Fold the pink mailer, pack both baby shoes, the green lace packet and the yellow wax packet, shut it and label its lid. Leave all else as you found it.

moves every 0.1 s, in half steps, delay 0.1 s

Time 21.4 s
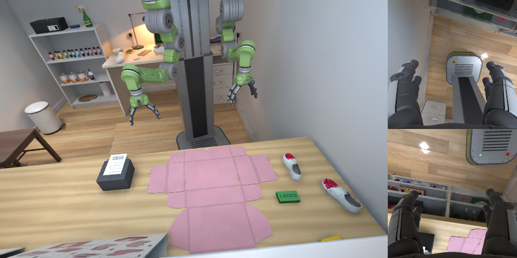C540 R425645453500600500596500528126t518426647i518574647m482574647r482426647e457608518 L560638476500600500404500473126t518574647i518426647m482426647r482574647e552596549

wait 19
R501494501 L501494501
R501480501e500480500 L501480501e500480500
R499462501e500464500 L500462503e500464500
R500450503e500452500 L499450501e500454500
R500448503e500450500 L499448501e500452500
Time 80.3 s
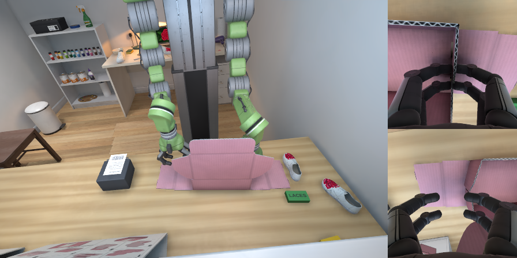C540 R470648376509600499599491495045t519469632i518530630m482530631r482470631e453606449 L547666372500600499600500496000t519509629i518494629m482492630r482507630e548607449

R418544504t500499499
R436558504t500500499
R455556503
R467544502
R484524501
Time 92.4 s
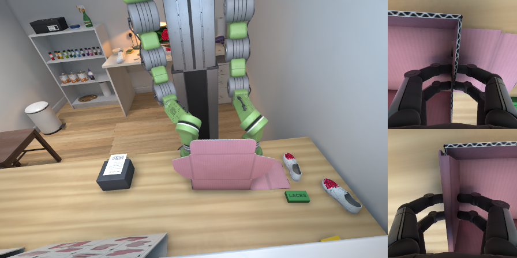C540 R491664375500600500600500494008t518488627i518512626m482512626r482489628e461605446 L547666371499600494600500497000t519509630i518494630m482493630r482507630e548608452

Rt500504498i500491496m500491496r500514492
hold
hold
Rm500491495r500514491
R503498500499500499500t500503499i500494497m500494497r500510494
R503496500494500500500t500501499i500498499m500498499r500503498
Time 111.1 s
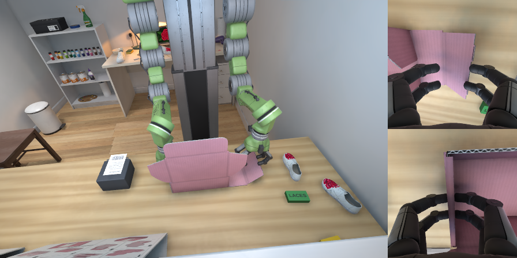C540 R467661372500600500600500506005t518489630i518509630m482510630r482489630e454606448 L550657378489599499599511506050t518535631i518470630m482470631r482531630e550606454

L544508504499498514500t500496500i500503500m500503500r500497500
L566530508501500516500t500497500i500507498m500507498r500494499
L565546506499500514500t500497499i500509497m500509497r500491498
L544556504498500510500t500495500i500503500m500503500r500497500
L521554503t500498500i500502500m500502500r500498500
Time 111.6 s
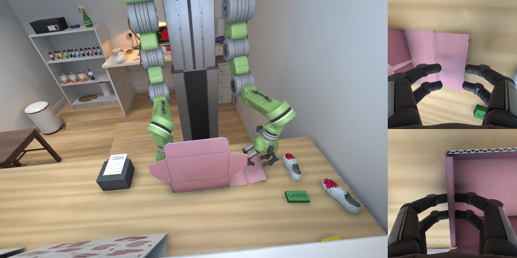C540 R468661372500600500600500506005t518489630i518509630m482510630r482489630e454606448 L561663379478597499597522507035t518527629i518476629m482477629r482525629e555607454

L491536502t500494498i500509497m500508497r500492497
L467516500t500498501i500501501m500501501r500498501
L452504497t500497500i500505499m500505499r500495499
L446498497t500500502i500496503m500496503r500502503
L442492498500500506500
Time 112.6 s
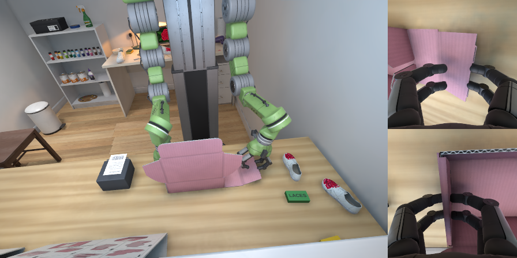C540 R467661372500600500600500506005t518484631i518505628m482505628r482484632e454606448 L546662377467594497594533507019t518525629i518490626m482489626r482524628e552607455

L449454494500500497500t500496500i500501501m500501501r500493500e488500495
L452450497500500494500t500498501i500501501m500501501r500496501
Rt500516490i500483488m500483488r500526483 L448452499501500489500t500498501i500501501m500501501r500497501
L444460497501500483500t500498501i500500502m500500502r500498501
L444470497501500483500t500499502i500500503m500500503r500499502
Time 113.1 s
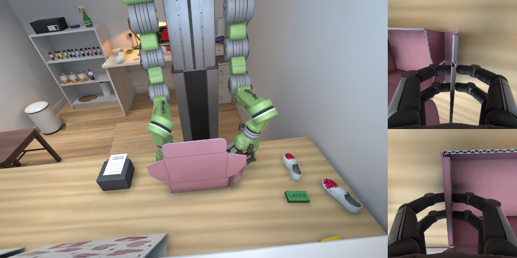C540 R468661372500600500600500506005t519485631i518506628m482506628r482485632e454607447 L533652377473596498596527507004t518513627i518493625m482493625r482512626e548606454

L446476497501500486500i500499503m500499503r500499502
L466480498t500499501
L492476500m500500501
L521462503500500506500i500500501m500500501r500499500
L547448504501500513500r500500501
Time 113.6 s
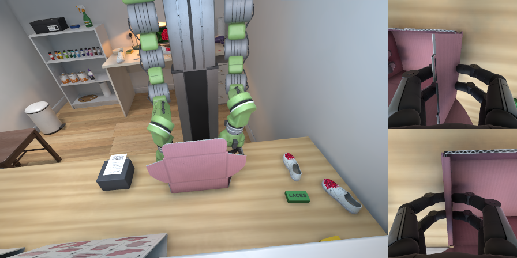C540 R468661372500600500600500506005t519485631i518506628m482506628r482485632e454607448 L524646376481598498598520507005t518513630i518492629m482492629r482512629e545603452

L578452506500500521500t500499501
L600468510498502528500i500500501
Re501498499 L613494509498502534500t500502501i500497501m500497501r500503501e550500501
L616518509498500537500t500504500i500491501m500492501r500504501
L611534507498500537500t500510501i500486501m500487501r500509501
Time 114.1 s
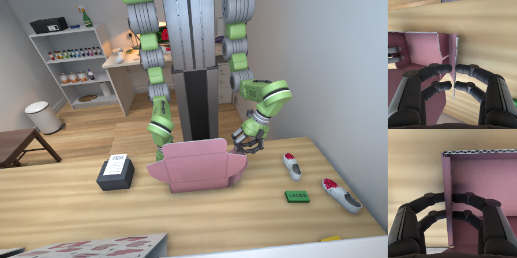C540 R468661372500600500600500506005t519485631i518506628m482506628r482485632e454606447 L546638378458591497591542506006t518513631i518491630m482490630r482513630e556601451

L570526507499500523500t500509501i500488500m500488500r500509500
Lm500492500
hold
Lt500501499
Lt500500499
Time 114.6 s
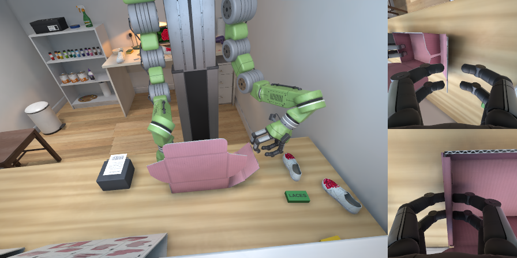C540 R468661372500600500600500506005t519485631i518506628m482506628r482485632e454606448 L558642378446584496584554506029t518523632i518478631m482477631r482523631e561601450

hold
R500500500500500500500
hold
Rt499515490i501482487m501483487r501525483
R500500503i501482487m501482487r501525484
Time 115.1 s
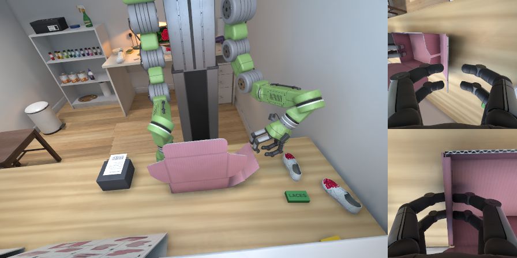C540 R468661372500600500600500506005t519486631i518506628m482506628r482485632e454606447 L558642378447584496584554506030t518523631i518477631m482477631r482523631e561601450

hold
L505506503500500503500t500496500i500503500m500503500r500496500
R500504506 L520528504499500511500t500497499i500504499m500504499r500496499
R501506507 L531550505498500518500t500499500i500501500m500501500r500499500
L539562505497500521500t500500499i500503499m500503499r500497499
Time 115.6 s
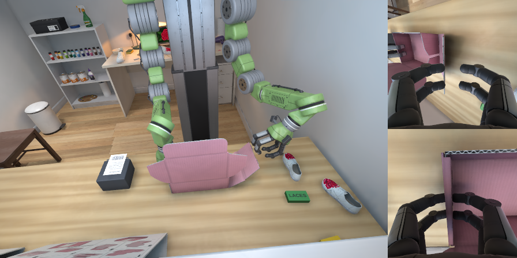C540 R468661372500600499600500506005t518486631i518506628m482506628r482485632e454606448 L561647379441580496580559506024t518520630i518480630m482480630r482520630e563602450

L534564505497500521500t500496498i500508497m500508497r500492497
L518566502499500517500t500498501i500503501m500503501r500497501
L503562503498498510500t500497501i500502501m500502501r500498501
L497536503498498504500t500497499i500505498m500505498r500495498
Rt500515491i501482487m501482487r501525484 Lt500501500i500500501m500500501r500500501
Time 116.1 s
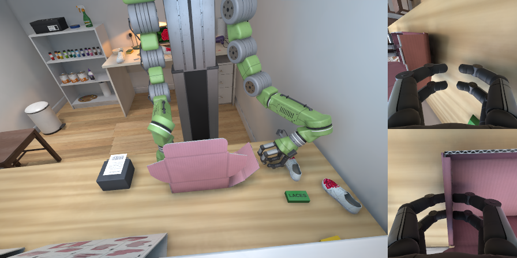C540 R468661372500600500600500506005t518486631i518506628m482506628r482485632e454606448 L565662379430571495571570505016t518517630i518485630m482485630r482515630e569603447

Ri501482487m501482487r501525484 Lt500499500i500502500m500502500r500498500
Ri501482487m501482487r501525484 Li500497502m500497502r500503502
Ri501482487m501482487r501525484 Lt500499501
Ri501482487m501482487r501525484
Ri501482487m501482487r501525484
Ri501482487m501482486r501525484 L499498499
hold
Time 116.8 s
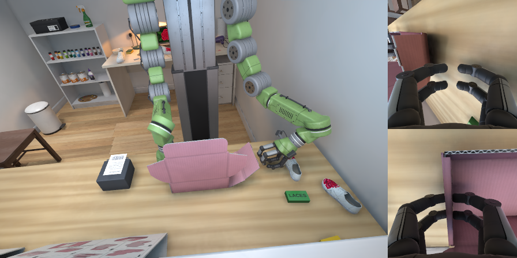C540 R468661372500600500600500506005t517486631i518506628m482506628r482485632e454606448 L565662379431572495572570505016t518516631i518484631m482484631r482516631e568603447

L499498501
hold
L499498501
L480500496500502500500
L452504489t500501500i500499500m500499500r500501500
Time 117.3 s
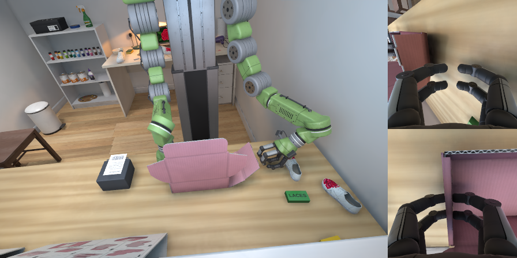C540 R468661372500600500600500506005t517486631i518506628m482506628r482485632e454606448 L564662379431572495572570505016t518516631i518484631m482484631r482516631e568604446

L431502489500502503500t500503500i500497500m500497500r500503500
L427496493498502507500t500501500i500499500m500499500r500501500
L431488498498500510500t500505500i500495500m500495500r500505500
L435480499498500510500
L439472498m500496500
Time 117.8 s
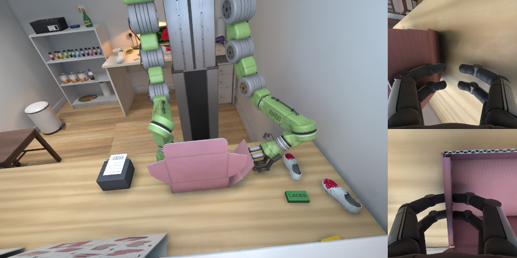C540 R468661372500600500600500506005t517486631i518506628m482506628r482485632e454606448 L547661377427568496568573503025t518521631i518480631m482480631r482520631e562606449

L442468498500500503500m500497500
L445468498500500500500
L445472498502500496500
L446476497501500489500
L448480499501500483500
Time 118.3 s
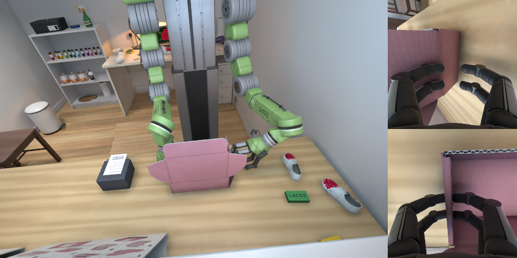C540 R468661372500600500600500506005t517486631i518506628m482506628r482485632e454606448 L533654376429570496570571504028t518522631i518478631m482478631r482522631e556606452

L453488499501500477500
L462496499502500472500
L473504500502500466500
L480510502502500463500
L486514502502500460500i500497502
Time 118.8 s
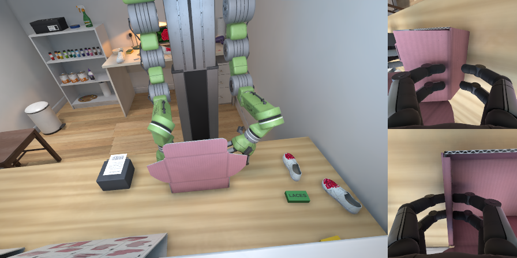C540 R468661372500600500600500506005t517486631i518506628m482506628r482485632e454606448 L525653375449586497586551505026t518522631i518481628m482480629r482522631e550606454

L489520502502500460500i500496503
L491524502504500459500i500495504m500496504
L496528501504500459500m500496504
L500530503502500460500i500495505m500497503
L500528503502500463500
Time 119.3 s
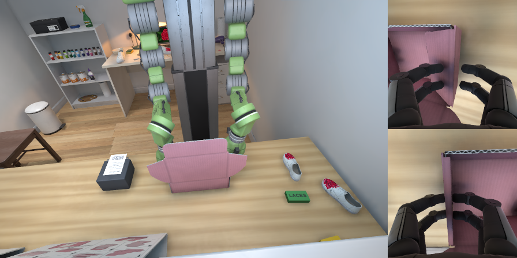C540 R468661372500600500600500506005t517486631i518506628m482506628r482486632e454606448 L524657375481598498598519505031t518522631i518475631m482475632r482522631e545606452

Rt501515492i501482487m501482486r501525485 L501530504503500468500i500500502
L504530504503500473500i500502500m500502500
L505524503501500483500i500503499
Li500504499m500504499
Li500504499
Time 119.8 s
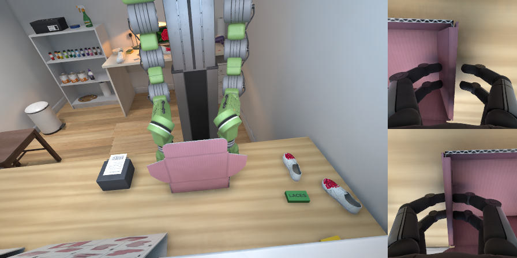C540 R468661372500600500600500506005t518486631i518506628m482506628r482486632e454606448 L524663375500600499600500506031t518522631i518475632m482475632r482522631e542606451

Li500503499m500503499r500499500
Ri501482486m501481485r501524484 Lt500496500m500502499r500495500
Ri501482486m501481485r501524484 Li500502499m500501499
Ri501482486m501481485r501524484 Lr500495500
Ri501481486m501482486r501524485 Lt500498500i500501499m500501499r500495500
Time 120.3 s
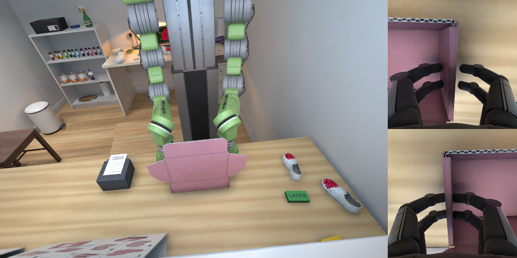C540 R468661372500600500600500506005t518486631i518506628m482506628r482486632e454606448 L524663375500600499600500506027t518519631i518476632m482476631r482517631e542606451

Ri501481486m501481485r501524485 Lt500498500r500495500
Ri501482486m501481485r501524485 Lt500498500r500495500
Ri501482486m501481485r501524485 Lt500498500r500495500
Ri501481486m501481485r501524485 Lt500497500r500495500
Ri501481486m501481485r501524485 Lr500495500
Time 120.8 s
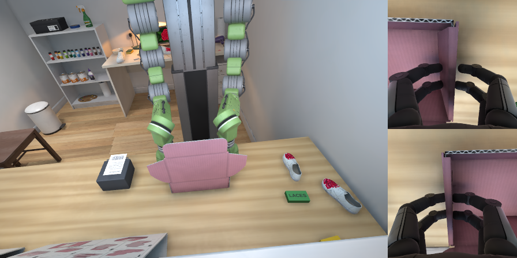C540 R468661372500600500600500506005t518486631i518506628m482506628r482486632e454606448 L524663375500600499600500506024t518516631i518475632m482475631r482511631e542606451

Ri501481486m501481485r501524485 Lt500498500r500499500
Ri501482486m501481485r501524485 Lt500498500m500501499
Ri501482486m501481485r501524485 Lt500498500
Ri501481486m501481485r501524485 Lt500498500
Ri501481486m501481485r501524485 Lt500497500m500501500
Ri501481486m501481485r501524485
Ri501482486m501481485r501524485 Lt500498500
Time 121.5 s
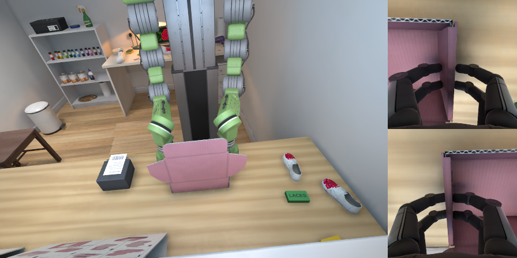C540 R468661372500600500600500506005t518486631i518506628m482506628r482486632e454606448 L525663375500600499600500506020t518511631i518475632m482475631r482510631e542606451

Ri501482486m501481485r501524485 Lt500498500
Ri501481486m501481485r502524485
Ri501481486m501481485r502524485 Lt500498500
Ri501481486m501481485r502524485 Lt500499497i500508496m500507497r500493496
Ri501482486m501481485r502524485 Lt500494494i500517492m500516492r500485490
Ri501482486m501481485r502524485 Lt500489491i500524487m500523487r500479485
Ri501481486m501481485r502524485
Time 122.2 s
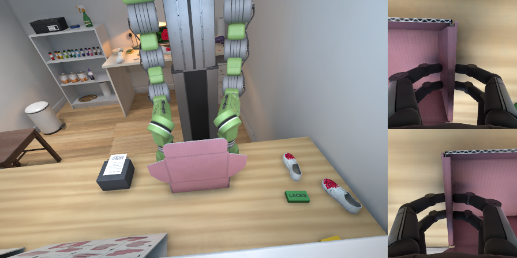C540 R468661372500600500600500506005t518486631i518506628m482506628r482486632e454606448 L525663375500600500600500506017t518509629i518476631m482476630r482508630e542606451

Ri501481486m501481485r502524485 Lt500490493
Ri501481486m501481485r502524485 Li500519490m500518491
Ri502482486m501481485r502524485 Lt500494496i500513494m500512495r500483489
Ri502482486m502481485r502524485 Li500512494m500511495r500485490
Ri502482486m502481485r502524485 L496496501497500500500t500498499i500506498m500505498r500493496
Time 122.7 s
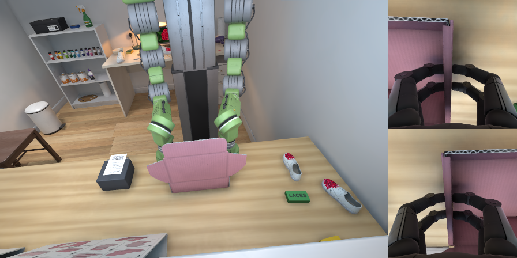C540 R468661372500600500600500506005t518486631i518506628m482506628r482486632e454606448 L525663375500600500600500506005t518505627i518484628m482484628r482505628e542606451

Ri502481486m502481485r502524485 L496496501493500501500t500501500i500500499m500500499r500500499
Ri502482486m502481485r502524485 L497492503483500499500i500499499m500499499r500501499
Ri502482486m502481485r502524486 L499488501470498500500t500502500i500498500m500498500r500501500
Ri502482486m502482485r502524485 L500482503453496499500m500499500
Ri502482486m502481485r502524485 L500478506441494500500i500499500
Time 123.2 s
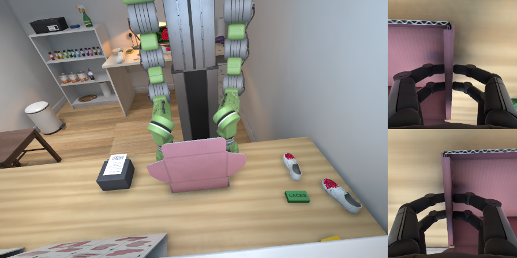C540 R468661372500600500600500506005t518486631i518506628m482506628r482486632e454606448 L525662375501599485600501507009t518508628i518483628m482482628r482507629e544609462

Ri502481486m502481485r502524486 L498476507431496498500i500500499r500500499
Ri502481486m502481485r502524486 L500474506428496498500i500502500
Ri502481486m502481485r502524486 L501472507426494499500i500503500
Ri502481486m502481485r502524486 L502474509426494502500t500503502i500498503m500498503r500501502
Ri502481486m502481485r502524486 L500480508440496502500i500502503m500502503r500498503
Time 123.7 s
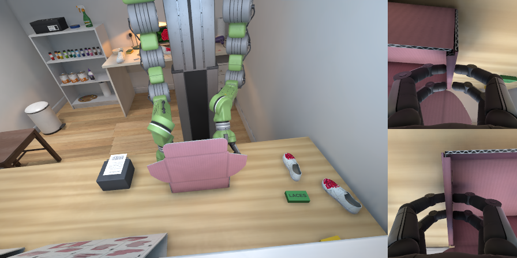C540 R468661372500600500600500506005t518486631i518506628m482506628r482486632e454606448 L525655375504573432599504511009t518508628i518484628m482482628r482507628e553612491

Ri502481486m502481485r502524486 L498488507460500501500t500503502i500497502
Ri502481486m502481485r502524486 L497496503479500500500i500498501m500504501r500496501
Ri502481486m502481485r502524486 L500500503489500499500m500505500
Ri502481486m502481485r502524486 L499500501494500500500m500505500
Ri502481486m502481485r502524486 Lm500505500
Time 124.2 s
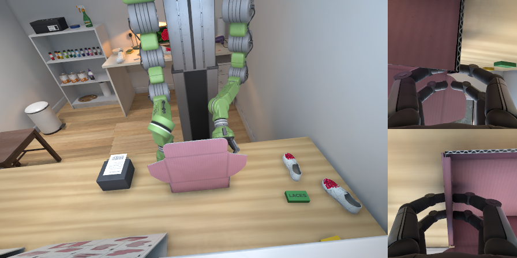C540 R468661372500600500600500506005t518486631i518506628m482506628r482486632e454606448 L525652375505553416599508510015t518512630i518481631m482486631r482504631e557611497

Ri502481486m502481485r502524486 Lm500505500
Ri502481486m502481485r502524486 L500502500503500500500m500505500
Ri502481486m502481485r502524486 L500502500506500500500m500505500
Ri502481486m502481485r502524486 L500502500506500500500m500506500
Rt500514492i502481486m502481485r502524486 L500504500508500500500t500496498i500507497m500506496r500493495
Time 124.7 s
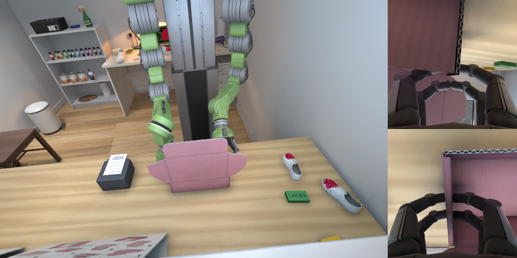C540 R468661372500600500600500506005t518486631i518506628m482506628r482486632e454606448 L525653375505555417599508510015t518512630i518481631m482491632r482505632e556612496

Ri502481486m502481485r502524486 L501508499514500501500t500500501i500501500m500502499r500499499
Ri502481486m502481485r502524486 L501512499521500500500t500496501i500505500m500503499
Ri502481486m502481485r502524486 L500516497525500501500t500496501i500504501
Ri502481486m502481485r502524486 L497516497528500502500i500500501m500504499
Ri502481486m502481485r502524486 L500522500528500502500t500498498i500504498m500505497r500494496
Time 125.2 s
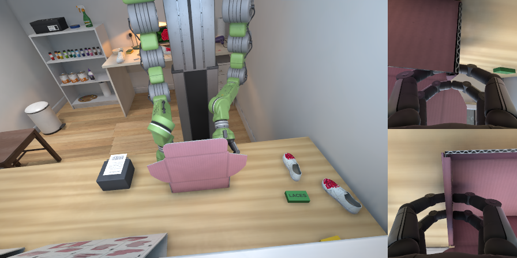C540 R468661372500600500600500506005t518486631i518506628m482506628r482486632e454606448 L525655375504567426599507511007t518508631i518485631m482493630r482506632e553612491

Ri502482486m502481484r502524486 L501530499527500500500t500492494i500512493m500512493r500486491
Ri502482486m502481484r502524486 L503536500525500501500t500487490i500519487m500519488r500479484
Ri502481486m502481484r502524486 L504540502524500500500t500486489i500519487m500520489r500478484
Ri502481486m502481484r502524486 L504544502524500500500
Ri502481486m502481484r502524486 L504546502521498500500m500520491r500478486
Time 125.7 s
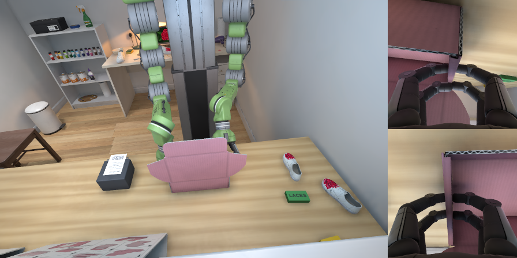C540 R468661372500600499600500506005t518486631i518506628m482506628r482486632e454606447 L525656374502579439599506512005t518508631i518487629m482494625r482506629e549612483

Ri502482486m502481484r502524486 L504548504517498498500m500519493
Ri502482486m502481484r502524485 L504550504514498498500
Ri502482486m502481484r502524486
Ri502481486m502481484r502524486
Ri502481486m502481484r502524486 L504546504
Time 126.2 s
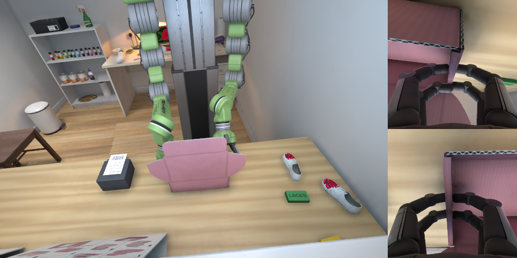C540 R468661373500600499600500505005t518486631i518507628m482506628r482485632e454606448 L525656374502582443599506512005t518509631i518488629m482495623r482506629e549612481

Ri502481486m502481484r502524486 L505536506506498497500
Ri502481486m502481484r502524486 L505520506499498499500
Ri502481486m502481484r503524486 L503498506492500500500t500487491i500519489m500505504r500478483
Ri502481486m502481484r503524486 L503486506487500498500t500488492i500518490r500481484
Ri502481486m502481485r503524486 L501480504487500498500t500495497i500509496m500500502r500491494
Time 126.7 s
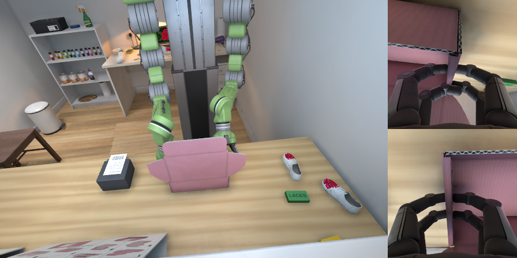C540 R468661372500600500600500506005t518486631i518506628m482506628r482486632e454607448 L525657375502581442599506512005t518507629i518486629m482510616r482504632e550612484

Ri502481486m502481484r503524486 L500484503490502498500t500501500i500501500m500498500r500501500
Ri502481486m502482485r503524486 L499492501496504496500t500502500i500500499m500497501r500502500
Ri502481486m502481485r503524486 L499498501502506493500t500503500i500499499m500496501r500503499
Ri502481486m502481484r503524486 L500500500507508493500t500503500i500499499m500496502r500503499
Ri502481486m502481484r503524486 L499502499514508495500t500504499i500497499m500495501r500504499e490506477
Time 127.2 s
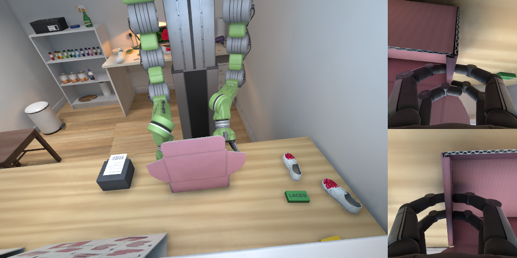C540 R468661372500600500600500506005t518486631i518507628m482507628r482486632e454606448 L525654375504579439600502509009t518510630i518484629m482509616r482506632e550612485

Ri502481486m502481484r503524486 L499502499513506496500t500510501i500490501m500481509r500513499
Ri502481486m502481484r503524486 Lt500510501i500489501m500477511r500513499
Ri502481486m502481484r503524486 Li500493501m500479511
Ri502481486m502481484r503524486 Li500498501m500486507
Ri502481486m502481484r503524486 Li500502501
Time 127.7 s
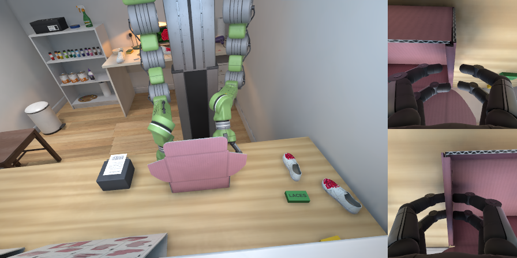C540 R468661372500600500600500506005t518486631i518507628m482507628r482486632e454607448 L525655374503583444600500506030t518521631i518474630m482485627r482520631e549613482

Ri502481486m502481484r503524486 Li500504501m500496502
Ri502481486m502481484r503524486 Li500504500
Ri502481486m502481484r503524486 L500502503i500503500
Ri502481486m502481484r503524486 Lm500499501
Ri503481486m502481484r503524486
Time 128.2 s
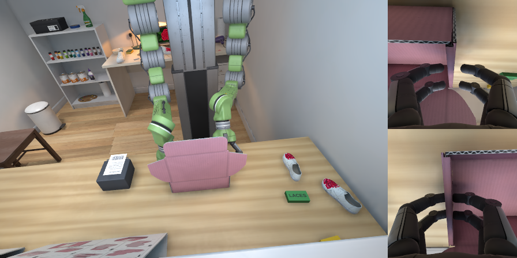C540 R468661372500600500600500506005t518486631i518507628m482507628r482486632e454607448 L525655375503583444600500506027t518521631i518478630m482480630r482521631e549613482

Ri503481486m502481484r503524486
Ri503481486m502481484r503524486
Rt500509495i502487491m502486490r502516492
Rt500502499i500496498m500496498r501505499
Rt500499500i500501500m500501500r500500501
Rt500498500r500499500
Rt500498500i500502500m500502500r500498500
Rt500497500i500502500m500502500r500498499
Rt500495499i500509501m500509501r500494499
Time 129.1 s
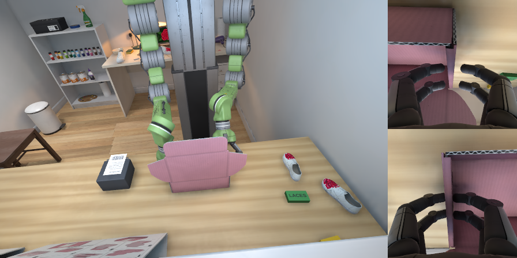C540 R468662372500600500600500506009t518483632i518508628m482508628r482484632e454607448 L525655375503583444600500506026t518521631i518479630m482479631r482521631e549613482

Rt500497500i500510502m500510502r500495499
Rt500499499r500498499
hold
R499490501t500499499i500504501m500504501r500499499 L500496500510500502500t500502500i500498500m500498500r500502500
R496460501t500497500i500505501m500505501r500497500 L499482499535498503500
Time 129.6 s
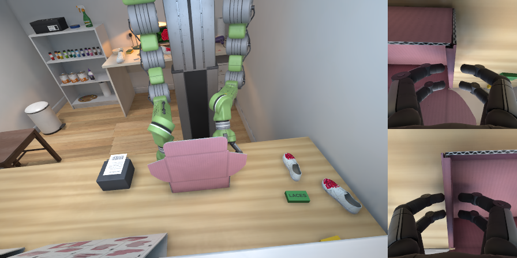C540 R468662372500600500600500506022t518480630i518518630m482518630r482480631e454607448 L525655375503583444600500506026t518521631i518479630m482479631r482521631e549613481

R486434499r500497500 L501466499561498505500
R465424497 L513454499573500504500
R441432497 L534452499568502504500
R418450496 L569456502545500502500e505462415
R407468498 L596466508524500500500e522480462
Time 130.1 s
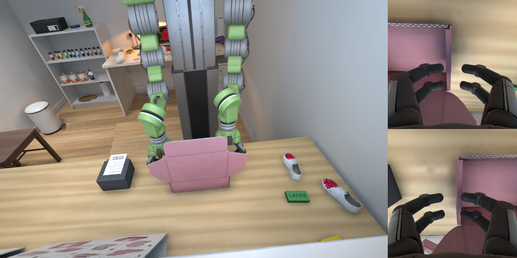C540 R459646371500600499600500506030t518477631i518523631m482523630r482477631e451603446 L529647375500600490600501506030t518523631i518477630m482477631r482523631e544604454

R404474498 L607474511513500499500e528490483
R412476498 L602476508
R422482497 L587480508504500499500
R441486497 L566484505504500499500
R467492500 L535492503
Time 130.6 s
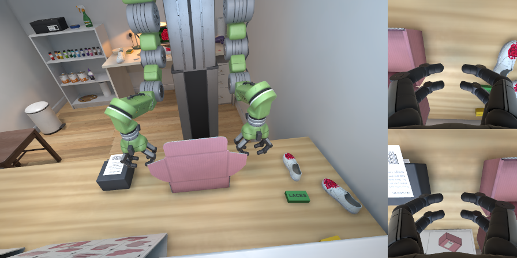C540 R437641370501600500600499506030t518477631i518523631m482523630r482477631e445600443 L554641378499600499600501506030t518523631i518477630m482477631r482523631e550602451

hold
hold
L500498503
hold
hold
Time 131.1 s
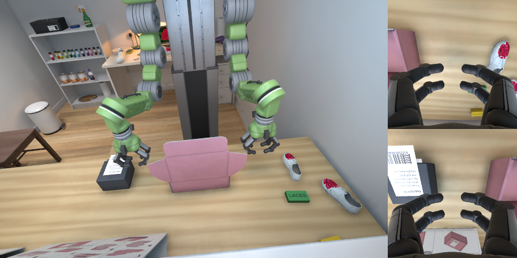C540 R434640370500600500600500506030t518477631i518523631m482523630r482477631e445600443 L556640378500600500600500506030t518523631i518477630m482477631r482523631e550602451

L501498501
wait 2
L500498503
Lt500503503i500497503m500496503r500504503
Lt500515512i500484512m500484512r500516512
Lt500533517i500465517m500465517r500535517
Lt500541512i500456512m500456512r500544512
Li500469504m500469504r500531504
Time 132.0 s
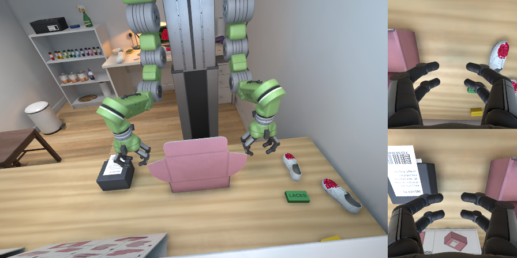C540 R434640370500600500600500506030t518477631i518523631m482523630r482477631e445600443 L557640378500600500600500506078t518547646i518453646m482453646r482547646e550601451

Lt500519499i500482499m500482499r500518499
hold
Lm500496499r500504499
Li500499500
Rt500497503i500503503m500503503r500497503
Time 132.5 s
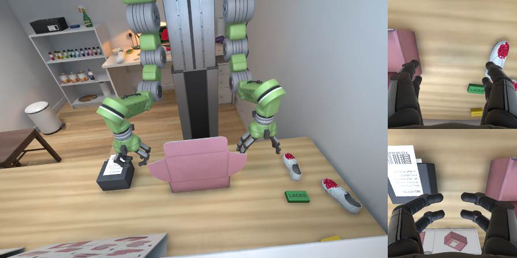C540 R434640370500600500600500506030t518477631i518523631m482523630r482477631e445600443 L557640378500600500600500506126t518574647i518426647m482426647r482574647e550601451

Rt500488510i500516512m500516512r500484512
Rt500466517i500535517m500535517r500465517
Rt500456513i500544512m500544512r500456512
Rt500465505i500531505m500531505r500470504
Rt500481499i500519499m500518499r500482499
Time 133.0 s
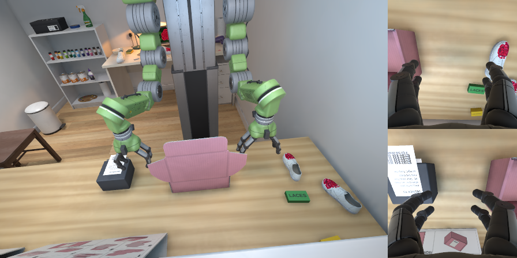C540 R434640370500600500600500506109t518437649i518562648m482563648r482437648e445600443 L557640378500600500600500506126t518574647i518426647m482426647r482574646e550601451

Ri500507499m500507499
Rr500496499
Rt501502500i500499500m500500499r500500499 Lt500499500i500501500m500501500r500499500
Rt501508500i500493500m500493500r500506500 L512496508497482500500t500493500i500507500m500507500r500493500
R500496500t500512500i500489500m500488500r500511500 L530492513496456498500t500488500i500512500m500512500r500488500
